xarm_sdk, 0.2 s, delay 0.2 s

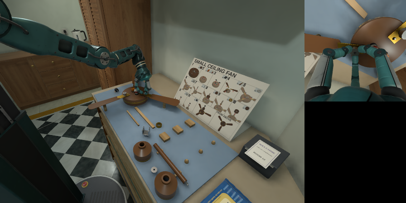R 424 402 91, 0 0 -100, -60 80 0, 17, tips 0 -17 152, 15 8 151, -14 8 151. Base. Camera 441 -378 566, 3 81 -58, 100 -6 -2
arm.set_servo_cartesian([423.8, 402.3, 91.2, -179.9, 0.1, -142.9])
arm.set_gripper_position(100)
arm.move_thumb(0.0, -17.5, 151.6)
arm.move_index(14.6, 8.4, 151.4)
arm.move_middle(-14.4, 8.3, 151.2)
base.move(0.0, 0.0, 0.0)

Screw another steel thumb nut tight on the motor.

arm.set_servo_cartesian([424.9, 402.2, 91.4, -179.8, 0.1, -148.6])
arm.set_gripper_position(13)
arm.move_thumb(0.0, 1.0, 141.6)
arm.move_index(-7.4, -5.1, 137.0)
arm.move_middle(7.0, -4.6, 137.8)
